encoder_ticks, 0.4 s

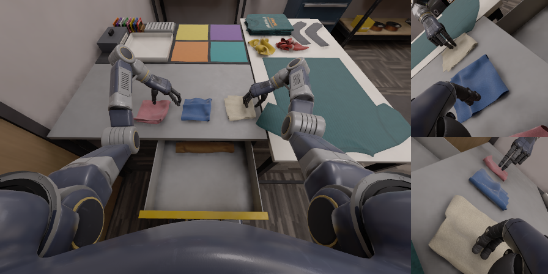R joints 17 67 -3 19 44 -98 -105, 612 -241 780, 0 11 -99, 0 99 11, 35, tips 15 22 125, 24 72 125, 6 72 125, -10 40 66, -21 39 60. L joints 14 57 -9 50 46 -107 -86, 582 188 828, 0 0 -100, 1 100 0, 96, tips 15 12 123, 24 -104 125, 6 -106 125, -10 -40 67, -21 -39 59. Torso joints 492. Base. Head 0 60. Camera 101 0 1336, 50 0 -87, 0 -100 0
2246,2809,2019,2267,2548,929,854,35,15,22,125,24,72,125,6,72,125,-10,40,66,-21,39,60,2205,2700,1948,2612,2575,827,1072,96,15,12,123,24,-104,125,6,-106,125,-10,-40,67,-21,-39,59,492,0,0,2048,2049,2731

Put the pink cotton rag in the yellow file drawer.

2245,2809,2019,2260,2548,935,850,35,15,22,124,24,71,125,6,72,125,-10,40,66,-21,39,60,2204,2701,1948,2611,2575,828,1072,96,15,12,123,24,-106,125,6,-107,125,-10,-40,67,-21,-39,59,492,0,0,2048,2051,2731
